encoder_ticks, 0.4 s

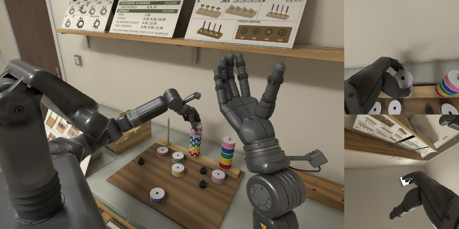R joints 53 14 -12 125 -95 21 -13, 368 -95 620, -7 7 99, 33 94 -5, 96, tips 15 -12 123, 21 106 124, 4 106 125, -13 107 122, -28 104 102. L joints 70 44 -44 79 44 -77 69, 660 342 205, 28 -34 -90, -77 -64 0, 53, tips 15 -11 124, 24 -78 125, 6 -79 125, -10 -42 56, -22 -41 51. Torso joints 302. Base. Camera 39 -307 692, 53 73 -43, 82 -58 2
2651,2202,1907,3471,967,2290,1897,96,15,-12,123,21,106,124,4,106,125,-13,107,122,-28,104,102,2842,2551,1552,2946,2550,1175,2834,53,15,-11,124,24,-78,125,6,-79,125,-10,-42,56,-22,-41,51,302,0,0,2048

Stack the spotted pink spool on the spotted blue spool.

2651,2202,1907,3471,967,2290,1897,96,15,-12,123,21,106,124,4,106,125,-13,107,122,-28,104,102,2825,2551,1551,2946,2543,1190,2838,38,15,-23,123,23,-72,125,6,-73,124,-10,-43,56,-21,-41,51,302,0,0,2048
